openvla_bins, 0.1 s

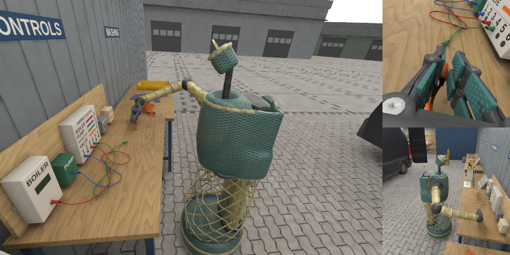R -492 -63 1447, -6 77 -64, -100 -7 0, 14. Base. Camera 753, 6 -88 -47

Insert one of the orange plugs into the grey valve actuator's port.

125 128 125 128 141 134 0 128 128 128
